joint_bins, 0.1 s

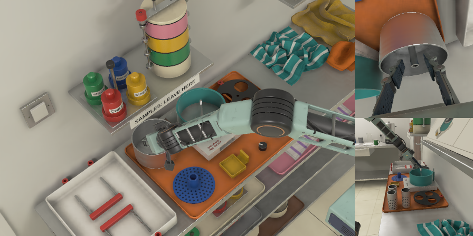R joints -47 59 -18 81 -48 24 97, 677 287 87, 63 -17 -76, 27 96 0, 50. Torso joints 421. Base. Camera -203 831 1474, 50 -37 -78, -66 -75 -7

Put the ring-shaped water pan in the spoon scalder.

128 128 128 128 128 128 128 22 128 128 128 128
